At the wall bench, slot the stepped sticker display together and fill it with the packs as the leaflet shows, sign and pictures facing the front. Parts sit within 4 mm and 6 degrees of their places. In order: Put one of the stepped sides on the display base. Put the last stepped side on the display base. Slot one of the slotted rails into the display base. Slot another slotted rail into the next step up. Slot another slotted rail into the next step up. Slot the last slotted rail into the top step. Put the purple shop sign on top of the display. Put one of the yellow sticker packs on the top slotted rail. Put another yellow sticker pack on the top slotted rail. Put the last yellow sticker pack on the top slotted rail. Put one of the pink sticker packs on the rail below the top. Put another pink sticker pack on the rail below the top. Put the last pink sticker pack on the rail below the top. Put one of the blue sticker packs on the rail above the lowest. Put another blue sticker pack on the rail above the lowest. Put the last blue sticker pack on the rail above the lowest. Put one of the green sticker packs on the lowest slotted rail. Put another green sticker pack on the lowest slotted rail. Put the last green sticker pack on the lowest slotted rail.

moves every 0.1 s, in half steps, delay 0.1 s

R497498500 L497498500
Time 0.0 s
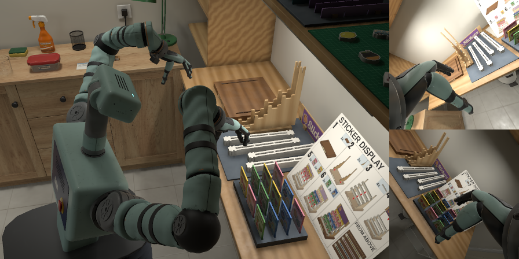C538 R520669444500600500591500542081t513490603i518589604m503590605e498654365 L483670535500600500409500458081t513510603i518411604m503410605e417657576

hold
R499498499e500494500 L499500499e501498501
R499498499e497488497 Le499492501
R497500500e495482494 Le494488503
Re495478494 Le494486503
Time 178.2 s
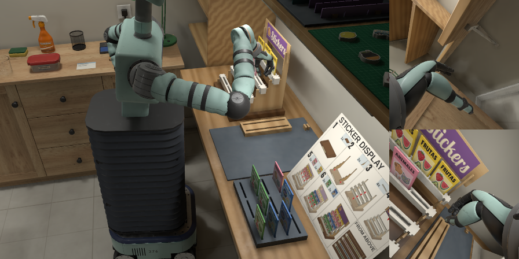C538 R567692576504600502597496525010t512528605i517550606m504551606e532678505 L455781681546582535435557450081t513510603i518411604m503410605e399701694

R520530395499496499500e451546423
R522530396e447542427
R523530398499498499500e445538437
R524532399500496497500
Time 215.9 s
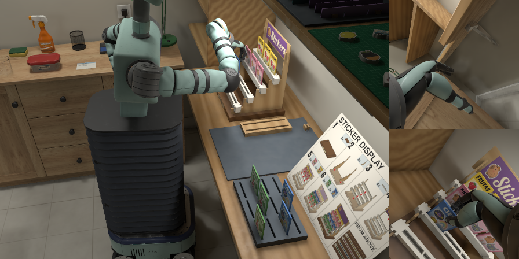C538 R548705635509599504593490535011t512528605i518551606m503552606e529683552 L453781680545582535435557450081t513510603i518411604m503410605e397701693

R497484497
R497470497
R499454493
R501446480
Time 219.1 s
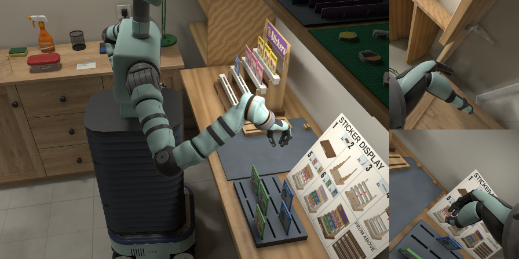C538 R565701476508600503597492521011t512528605i518551606m503552606e477697458 L453781680546582535435557450081t513510603i518411604m503410605e397701693

R502524395e494510503
R501526394497504500500e501508504
R501528394497504500500e510504505
R500530397499504501500e517500504
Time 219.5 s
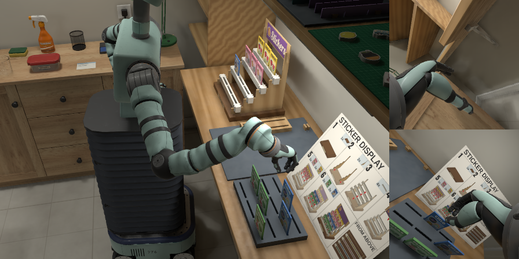C538 R565707452508600502598492519011t512528605i518551606m503552606e477698458 L453781680546582535435557450081t513510603i518411604m503410605e397701693

R500534411e521500505
R502536428
R502534460
R501530489
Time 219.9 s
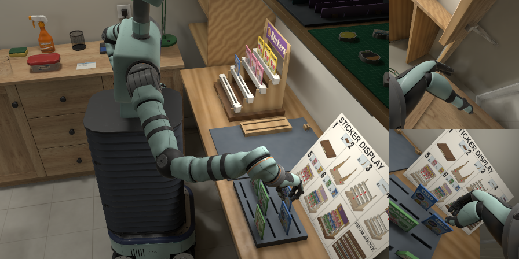C538 R565715434507600503598493518011t512528605i518551606m503552606e481699460 L453781680545582535435557450081t513510603i518411604m503410605e397701693

R500516500
hold
R500498503
hold
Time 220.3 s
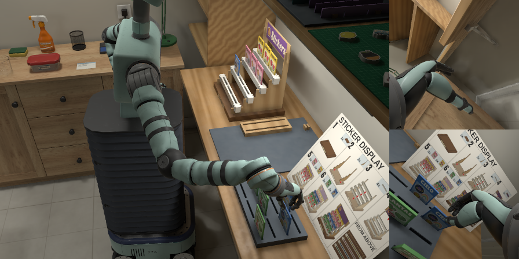C538 R565718433507600502598493517011t512528605i518551606m503552606e481700460 L453781680546582535435557450081t513510603i518411604m503410605e397701693

hold
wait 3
R500496506
hold
R500496503
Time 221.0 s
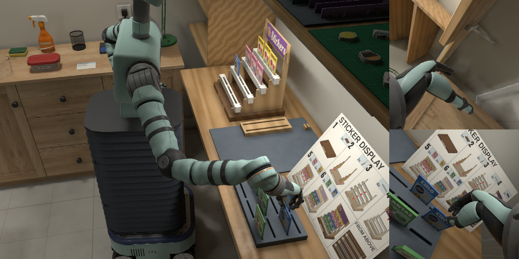C538 R566719434507600502598493517011t512528605i518551606m503552606e481700460 L453781680546582535435557450081t513510603i518411604m503410605e397701693

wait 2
R499508501t500498500i500502500m500502500
R501520501
R501526501
R499524501
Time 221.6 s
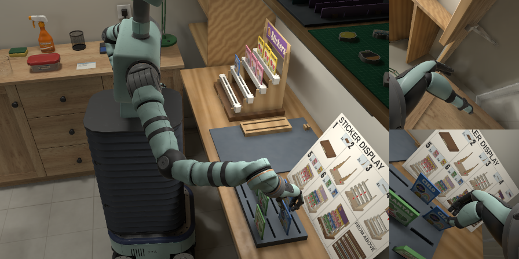C538 R566722434507600502598493517014t512526605i518553606m503553606e481702461 L453781680546582535435557450081t513510603i518411604m503410605e397701693

R499514501497500500500
hold
R500496503500500500500
hold
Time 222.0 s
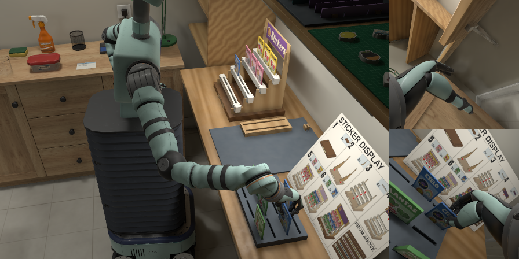C538 R566725434507600501598493517015t512526605i518553606m503553606e481703461 L453781680546582535435557450081t513510603i518411604m503410605e397701693

R499496501t500502500i500498500m500498500
Rt500503500
Ri500498500m500498500
Rt500504500i500498500m500498500
Rt501504500i500498500m500498500
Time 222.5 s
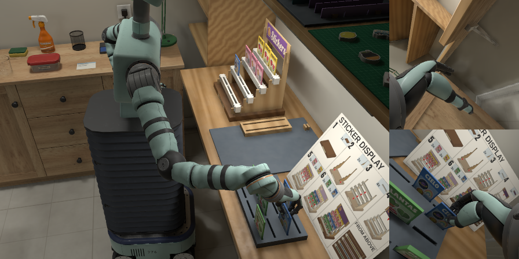C538 R566725434507600501598493517010t512529605i518551606m503551606e481703461 L453781680546582535435557450081t513510603i518411604m503410605e397701693

Rt501504500i500498500m500498500
Rt501504499i500498500m500498500
Ri500498500m500497500
Ri500498500
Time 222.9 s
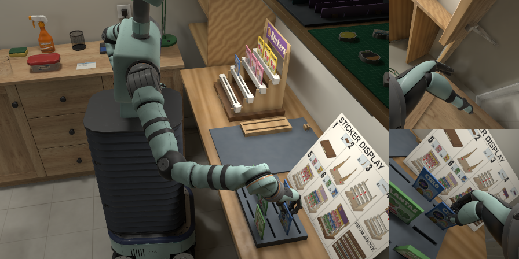C538 R566725434507600501598493517003t513533604i518549606m503549606e481703461 L453781680546582535435557450081t513510603i518411604m503410605e397701693

Rt500502500i500497500m500497500
Rt500504499m501497499
Rt499504500i499496499m501496499
Rt499505499i499497499m501495498
R499494501
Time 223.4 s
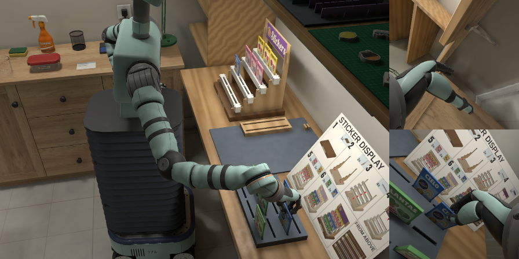C538 R566725434507600501598493517001t513533604i518547606m504547606e481703461 L453781680546582535435557450081t513510603i518411604m503410605e397701693

R499482501m500496498
R499466501t499504498
R500446503
R500430503
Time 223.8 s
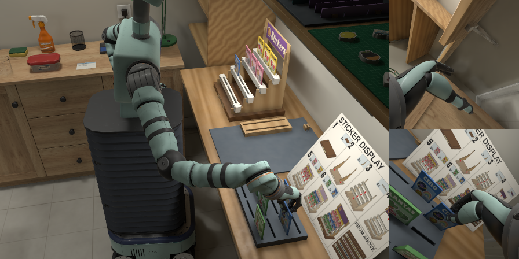C538 R566720434507600501598493517001t513533605i517547606m504546606e481700460 L453781680545582535435557450081t513510603i518411604m503410605e397701693

R499422501
R498422504
R498434524
R496448547
